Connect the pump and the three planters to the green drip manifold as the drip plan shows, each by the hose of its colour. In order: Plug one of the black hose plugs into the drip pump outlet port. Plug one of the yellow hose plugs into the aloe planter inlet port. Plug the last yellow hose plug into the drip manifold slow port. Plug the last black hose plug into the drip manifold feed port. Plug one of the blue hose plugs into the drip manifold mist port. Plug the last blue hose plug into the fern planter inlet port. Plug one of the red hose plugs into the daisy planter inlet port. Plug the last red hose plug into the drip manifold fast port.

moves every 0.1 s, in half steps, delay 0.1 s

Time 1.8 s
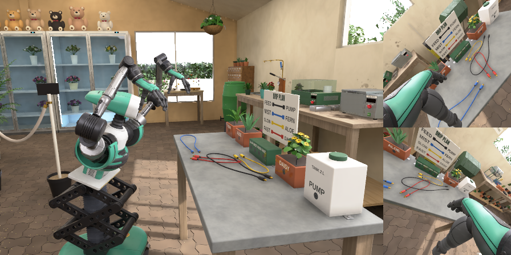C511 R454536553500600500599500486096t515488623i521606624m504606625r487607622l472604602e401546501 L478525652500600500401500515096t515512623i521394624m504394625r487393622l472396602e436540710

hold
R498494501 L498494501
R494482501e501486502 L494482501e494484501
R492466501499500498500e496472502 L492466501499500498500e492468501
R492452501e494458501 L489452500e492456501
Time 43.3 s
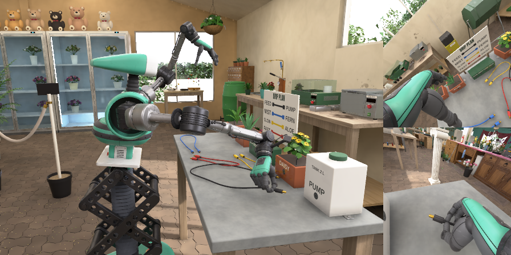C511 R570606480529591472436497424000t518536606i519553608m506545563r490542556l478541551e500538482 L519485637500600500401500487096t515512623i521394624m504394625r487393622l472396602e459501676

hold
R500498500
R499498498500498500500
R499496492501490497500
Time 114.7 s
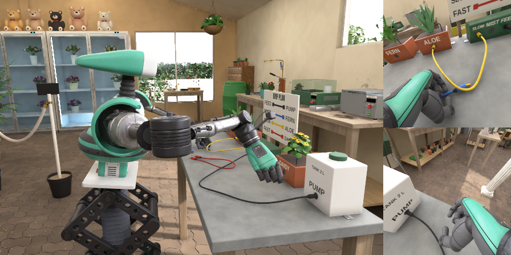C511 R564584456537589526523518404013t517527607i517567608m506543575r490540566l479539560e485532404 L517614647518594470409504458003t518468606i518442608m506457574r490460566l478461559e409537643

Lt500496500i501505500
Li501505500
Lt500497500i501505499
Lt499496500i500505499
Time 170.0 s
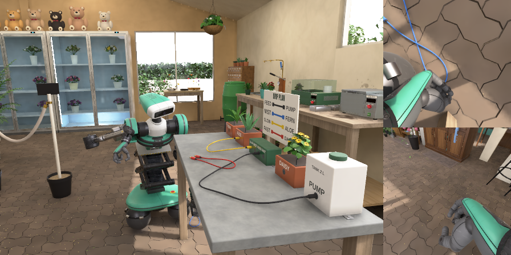C511 R386639661533589469412518457013t517527607i517567608m506543575r490540566l479539560e316615714 L505796768506567426497426433000t514457622i522449626m504450625r488449622l472394601e469675821

hold
Lt503500500i501495501m500499501
Lt522489496i505466503m499483506r498492503l500499499
Lt541480487i510433492m498443506r494463506l495495497
Lt545468474i510421472m501411485r492434495l489491493
Lt530466468i507443466m503420468r492423473l486486486
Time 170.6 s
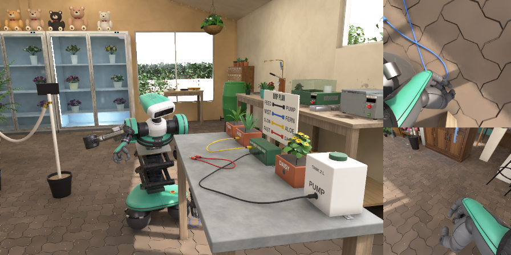C511 R386639661533589469412518457013t517527607i517567608m506543575r490540566l479539560e316615714 L505796768506567426497426433037t556438609i532382618m502390631r482409627l466388597e469675821

Lm503454468r495445468l488490489
Lt503489489l490494491
Lt499496497i500496494m500495493r500490489
Lt499498499i500497496l496497495
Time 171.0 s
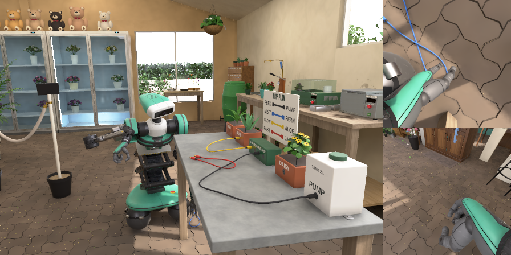C511 R386639661533589469412518457013t517527607i517567608m506543575r490540566l479539560e316615714 L505796768506567426497426433049t569414587i535356596m505344599r477355596l453379586e469675821

Lt499498500 B497500500
Lt500498500i500498497m500497496 B489500500
Lt501499500 B477499500
Lt501500500 B465499500
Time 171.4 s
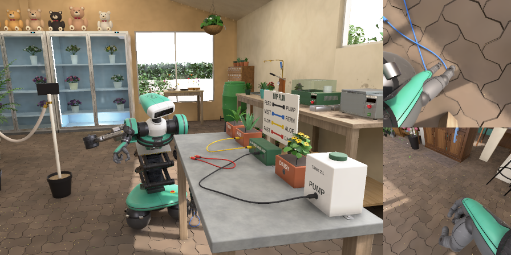C511 R385639664533589470412518457013t517527607i517567608m506543575r490540566l479539560e315615718 L503796772505567426497426433047t568412586i534356596m505344599r477352593l450376582e467675826

Lm500499498 B455498500
B447498500
B440498501
B434498501
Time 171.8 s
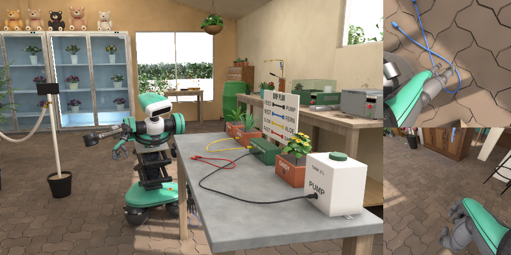C511 R378639681533589469412518457013t517527607i517567608m506543575r490540566l479539560e306615737 L496796789506567426497426433047t569412586i534356596m505346601r477352593l450376582e459675845

B431498500
B430498500
B432497500
B435497501
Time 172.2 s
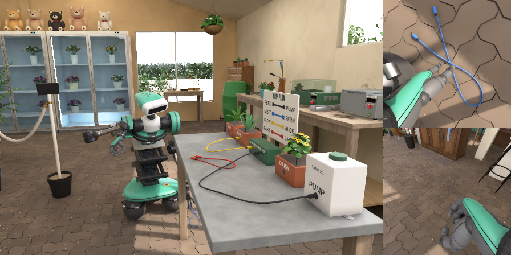C511 R365639711533589469412518456013t517527607i517567608m506543575r490540566l479539560e295615764 L484796818506567426497426433046t569412586i534356596m505346601r477352593l450376582e447675871

B441498500
B448499500
B457499500
B468499500
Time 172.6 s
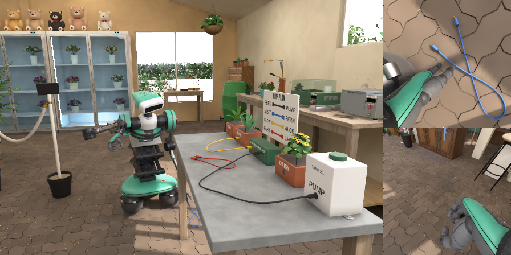C511 R357638731533589469412518456013t517527607i517567608m506543575r490540566l479539560e287615784 L475796839506567426497426433046t569412586i534356596m505346601r477352593l450376582e439675892

B480499500
B491499500
hold
hold
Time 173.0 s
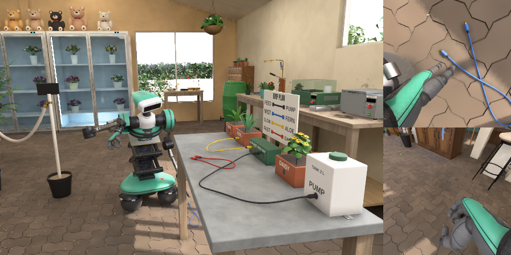C511 R355639736533589469412518456013t517527607i517567608m506543575r490540566l479539560e284615789 L473796843506567426497426433046t569412586i534356596m505346601r477352593l450376582e437675896

hold
hold
L499500498
L500498489497500499500
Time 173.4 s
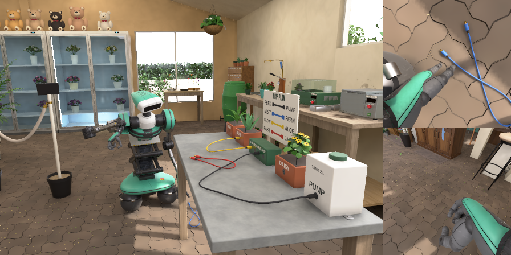C511 R355639736533589469412518456013t517527607i517567608m506543575r490540566l479539560e284615789 L473796843506567426497426433046t569412586i534356596m505346601r477352593l450376582e437675896

L498494475492502501500
L494490457486504502500
L494488440481504502500
L489484424477504501500e525504492
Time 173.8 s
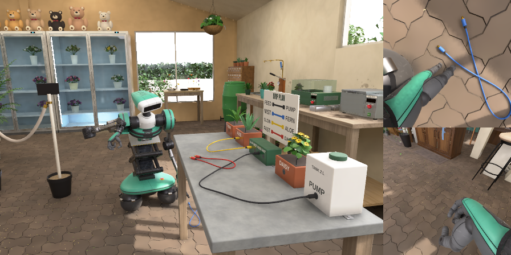C511 R355639736533589469412518456013t517527607i517567608m506543575r490540566l479539560e285615788 L472794834504560420496420440046t569412586i534356596m505346602r477352593l450376582e439676895

L487478414475504502500e531504491
L485472409471506504500
L482468408469506504500
L479466411469504504500
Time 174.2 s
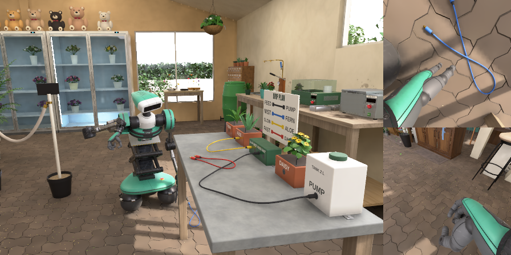C511 R355639736533589469412518456013t517527607i517567608m506543575r490540566l479539560e285615788 L469789818500545411496411455046t569412586i534356596m505346602r477352593l450376582e445677893

L479466420471502504500
L482468432474500505500
L487472445478498505500
L490478461483496505500
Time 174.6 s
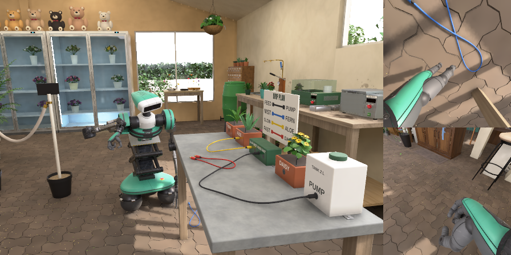C511 R355639736533589469412518456013t517527607i517567608m506543575r490540566l479539560e285615789 L465781800499525403499403475046t569412586i534356596m505346602r477352593l450376582e454677889

L495484478487494506500
L502494495494490507500e554492488
L508502509501488506500e550490489
L516510526507486506500e551486491
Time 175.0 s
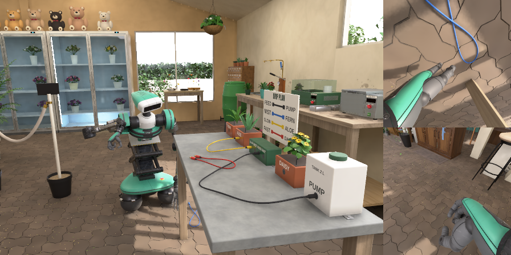C511 R355639736533589469412518456013t517527607i517567608m506543575r490540566l479539560e285616788 L464779797504520402504402480046t569412586i534356596m505346602r477352593l450376582e465676886

L523516543511484506500e551484491
L529522557516484506500e547482493
L536526569519482503500e545482494
L545528581523480499500e543482494
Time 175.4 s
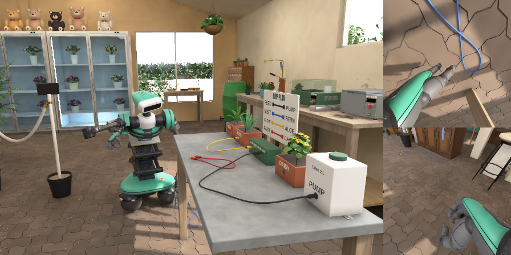C511 R355639736533589469412518456013t517527607i517567608m506543575r490540566l479539560e285615789 L471784809515531406511405471046t569412586i534356596m505346602r477352593l450376582e475672885

L552530591527480497500e541480495
L557526597529480496500e540480496
L559522601528480494500e536480498
L559516601529482492500e532480497
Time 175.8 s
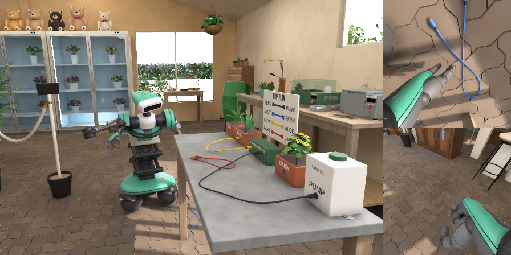C511 R355639736533589469412518456013t517527607i517567608m506543575r490540566l479539560e285616788 L483791830529548417514412454046t569412586i534356596m505346602r477352593l450376582e483668884

L557510597527484491500e527482497
L556504589525484492500e525482498
L547502580523486492500e522486499
L539500566518488492500e517490499
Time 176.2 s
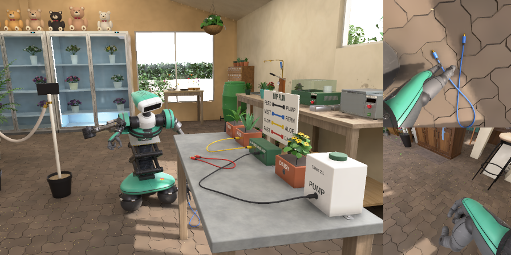C511 R355639736533589469412518456013t517527607i517567608m506543575r490540566l479539560e285615789 L493793847539558429514420442046t569412586i534356596m505346602r477352593l450376582e488664884

L529498553515492494500e511492500
L519498535509494496500e508494499
L512498519506496498500
hold
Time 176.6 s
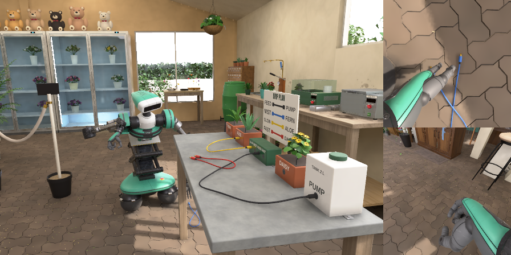C511 R355639736533589469412518456013t517527607i517567608m506543575r490540566l479539560e285616788 L499793858546563437514425435046t569412586i534356596m505346602r477352593l450376582e490663884

hold
hold
B499501500
B493507500
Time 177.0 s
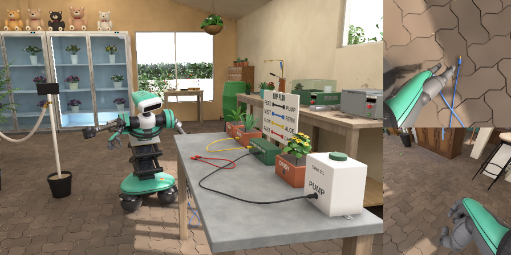C511 R355639736533589469412518456013t517527607i517567608m506543575r490540566l479539560e285615789 L499793858546563437514425435046t569412586i534356596m505346602r477352593l450376582e490663884

B487514500
B485516500
B490510500
hold
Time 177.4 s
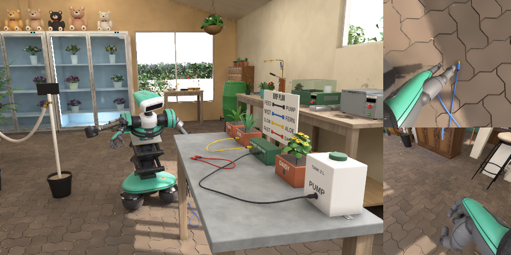C511 R358638743533589469412517456013t517527607i517567608m506543575r490540566l479539560e288615795 L503793865546563437514425435046t569412586i534356596m505346602r477352593l450376582e493663891

hold
hold
hold
hold
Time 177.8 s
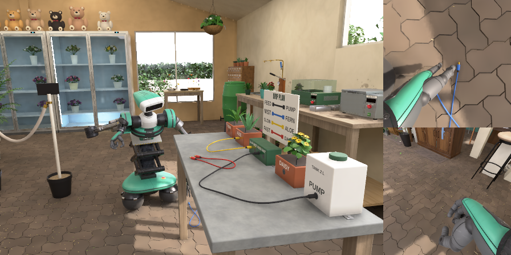C511 R358639742533589469412518456013t517527607i517567608m506543575r490540566l479539560e288615795 L502793864546563437514425435046t569412586i534356596m505346602r477352593l450376582e493663891

hold
hold
hold
L490506476501508497500
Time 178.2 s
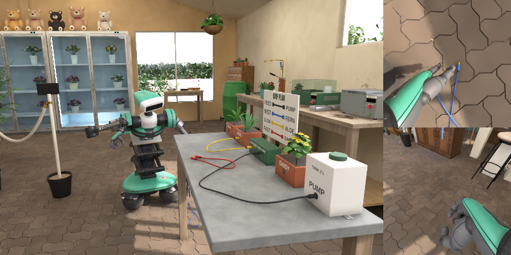C511 R358639742533589469412518456013t517527607i517567608m506543575r490540566l479539560e288615795 L502793864546563437514425435046t569412586i534356596m505346602r477352593l450376582e493663891

L478512455501514497500
L472516440500518496500
L473514442502518495500
L473514442502518495500
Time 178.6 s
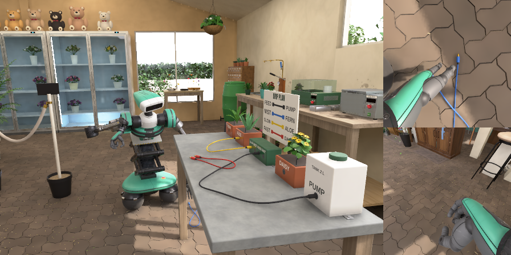C511 R358639742533589469412518456013t517527607i517567608m506543575r490540566l479539560e288616795 L497796854540562433504425433046t569412586i534356596m505346602r477352593l450376582e489667885

L475514441502518495500
L473516442500518496500
L475514446501516497500
L483508466501510497500
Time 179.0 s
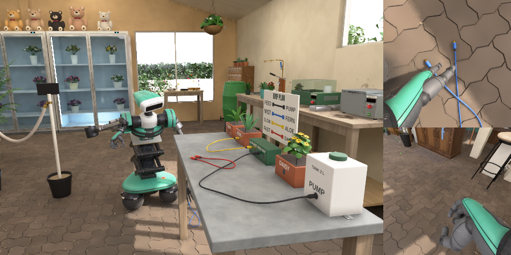C511 R358639742533589469412518456013t517527607i517567608m506543575r490540566l479539560e288616795 L491799842533562428493426433046t569412586i534356596m505346602r477352593l450376582e482671878

hold
hold
L501500502
hold
hold
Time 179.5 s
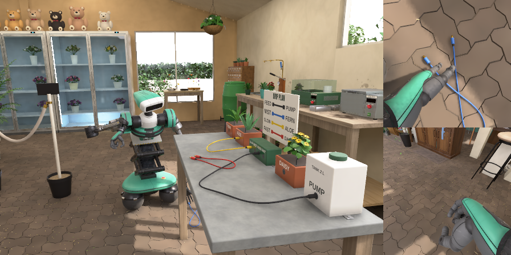C511 R358639742533589469412518456013t517527607i517567608m506543575r490540566l479539560e288615795 L491799840532562428492426433046t569412586i534356596m505346602r477352593l450376582e481672877

L503500523501500502500
L507502543500500504500
L504506550
L496508541
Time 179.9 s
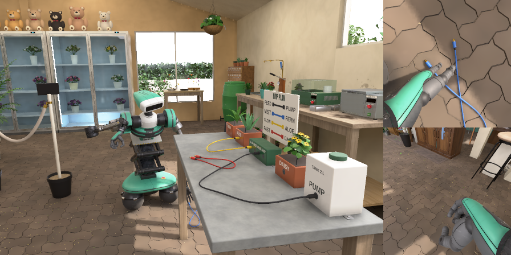C511 R358639742533589469412518456013t517527607i517567608m506543575r490540566l479539560e288615795 L491800847531562428493426433046t569412586i534356596m505346602r477352593l450376582e482671880

L496510530
L496512517
L497514508
L499512503
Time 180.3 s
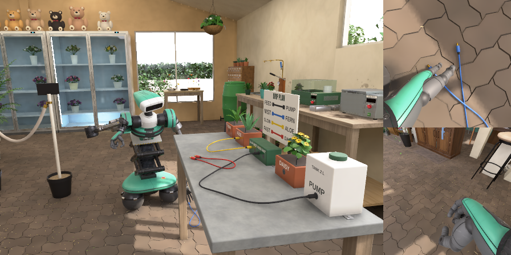C511 R358639742533589469412518456013t517527607i517567608m506543575r490540566l479539560e288615795 L491803851531562428493426433046t569412586i534356596m505346602r477352593l450376582e479673881

L500510500
L500510500
L500510500
L500508500
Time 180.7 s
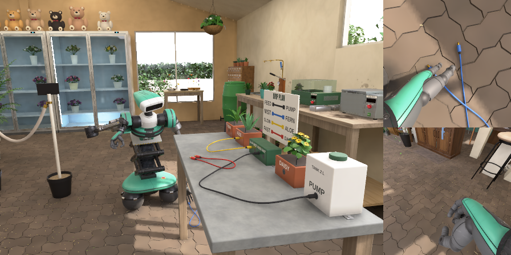C511 R358639742533589469412518456013t517527607i517567608m506543575r490540566l479539560e288615795 L491805851531562428493426433046t569412586i534356596m505346602r477352593l450376582e475675880

L498506501
L500504500
hold
hold
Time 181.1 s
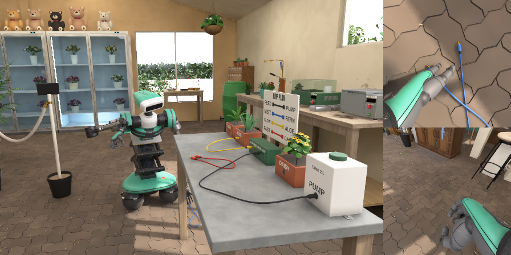C511 R358639742533589469412518456013t517527607i517567608m506543575r490540566l479539560e288615795 L491806851531562428493426433046t569412586i534356596m505346602r477352593l450376582e472676879

hold
Li500497496
Lt499498498i499497496m500498497
Lt495493496i497498497m500498498r501501501l501500500
Lt496491492i495499499m500498497r502502502l503500501
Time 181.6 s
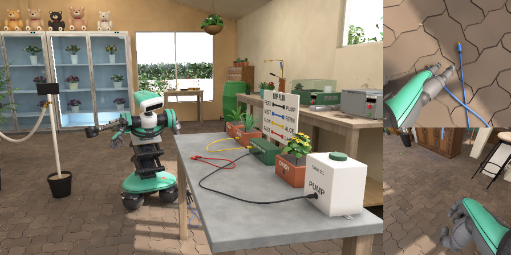C511 R358639742533589469412518456013t517527607i517567608m506543575r490540566l479539560e288615795 L491806851531562428493426433044t568410585i533355595m505346602r478352594l451376582e472676879

Lt494489490i494501502m499500500r504502503l507500502
Lt491491493i496501501r504502503l508501503
Lt491494497m499502502l506501502
Lm499502502r502500500
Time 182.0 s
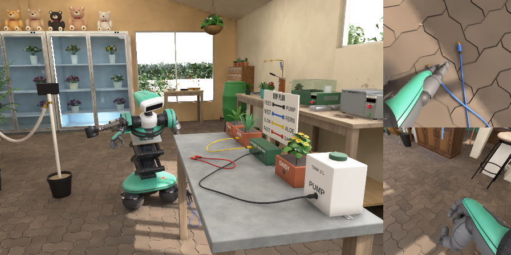C511 R358639742533589469412518456013t517527607i517567608m506543575r490540566l479539560e288615795 L491806851531562428493426433031t557397575i527357597m505346602r481355597l460377585e472676879

Lr502500500
Lm499500500
Lt500499499r502501501
Lm498500499r503501501
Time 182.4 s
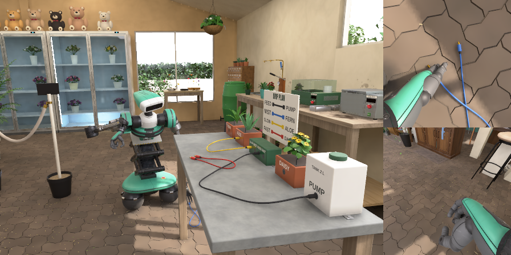C511 R358639742533589469412518456013t517527607i517567608m506543575r490540566l479539560e288615795 L491806851531562428493426433030t556396574i527356597m505347602r481355597l460377585e472676879

L500496500
L500494500
L501490502t501500500
L501488502m497499500
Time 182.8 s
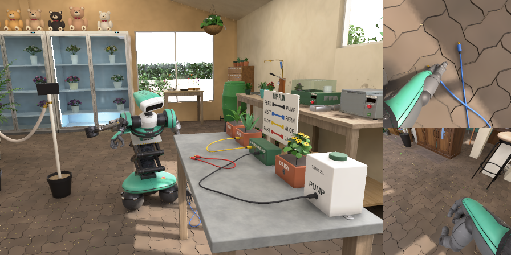C511 R358639742533589469412518456013t517527607i517567608m506543575r490540566l479539560e288615795 L491804851531562428493426433030t557396574i527356597m506347602r482355598l460377585e475675880

L500484500t499500500r503500500
L502482499m497500500
L502480499m497500499
L500480500m496500499
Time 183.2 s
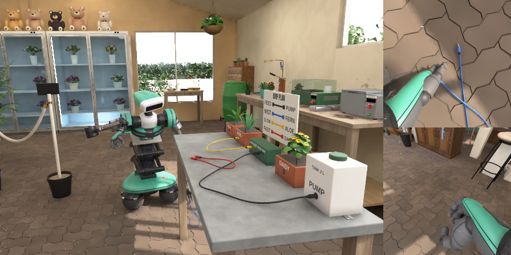C511 R358639742533589469412518456013t517527607i517567608m506543575r490540566l479539560e288615795 L491801851531562428493426433029t555396574i527356597m505347602r482355597l460377585e481672882

Lm496500500r504500500
L500494500m496501501
hold
Lm496500500
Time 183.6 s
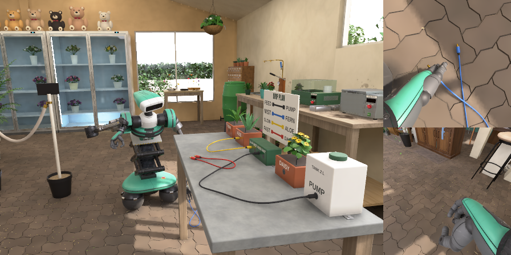C511 R358639742533589469412518456013t517527607i517567608m506543575r490540566l479539560e288615795 L491800851531562428493426433029t556396574i527356597m505347602r482355597l460377585e483671883

Lm496500501
hold
L500500500m495500500
Lm495502502
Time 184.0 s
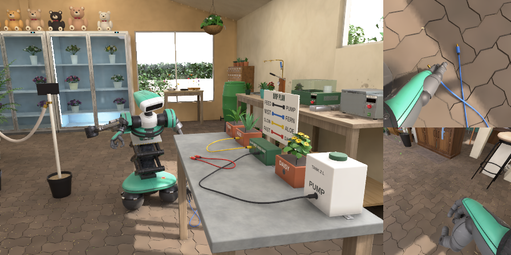C511 R358639742533589469412518456013t517527607i517567608m506543575r490540566l479539560e288615795 L491800851531562428493426433029t556396574i527356597m505347603r482355597l460377585e483671883

hold
Lm495501500
hold
Lm495499498r505500501
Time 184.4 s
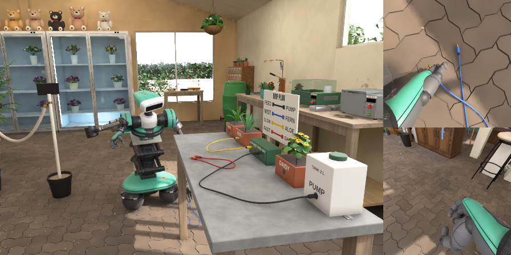C511 R358639742533589469412518456013t517527607i517567608m506543575r490540566l479539560e288615795 L491800851531562428493426433029t556396574i527356597m505349604r482355597l460377585e483671883

Lm495498497
Lr505500501
Lm502499499r498500500
Lm504500501r496500499
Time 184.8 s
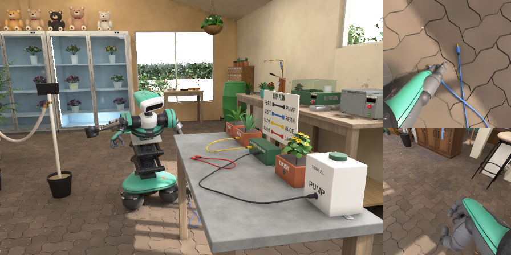C511 R358639742533589469412518456013t517527607i517567608m506543575r490540566l479539560e288615795 L491800851531562428493426433030t556396574i527356597m501347601r486356599l460377585e483671883

Lt502502502i501500499m504500500
Lt507506505i504499498m502499499r497499498l499500500
Lt509509506i506498497m501497497r496498497l496499499
Lt506509509i506498497m501497496r495494492l493499498
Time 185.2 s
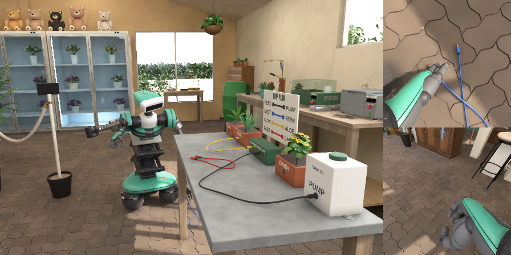C511 R358639742533589469412518456013t517527607i517567608m506543575r490540566l479539560e288615795 L491800851531562428493426433037t561402579i531355595m504345600r481358601l459377584e483671883

Lt505508506r496494492l493500498
Lt504506504r498496495l495500498
Lt504504501r499498497
Lt503504502m500497496
